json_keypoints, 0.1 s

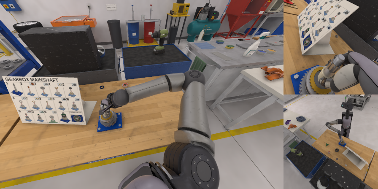R 465 -40 122, -3 37 -93, 100 9 1, 23, tips 13 21 104, 20 56 105, 5 58 105, -9 36 47. Base. Head -35 48. Camera 115 -47 585, 55 -38 -74, -58 -82 0
{"arm": {"points": [468.0, -84.7, 233.8, 443.1, -42.3, 122.2, 486.3, -38.3, 122.6], "thumb": [12.9, 21.3, 104.3], "index": [20.3, 56.4, 105.0], "middle": [4.9, 58.1, 104.7], "ring": [-8.5, 36.0, 47.1]}, "base": [0.0, 0.0, 0.000], "head": [-0.613, 0.837]}

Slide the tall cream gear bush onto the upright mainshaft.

{"arm": {"points": [467.9, -84.7, 228.9, 450.6, -41.5, 117.4, 478.9, -39.0, 117.6], "thumb": [15.0, 44.6, 96.2], "index": [18.3, 45.1, 102.1], "middle": [4.7, 47.6, 101.0], "ring": [-8.7, 35.3, 47.6]}, "head": [-0.610, 0.836]}
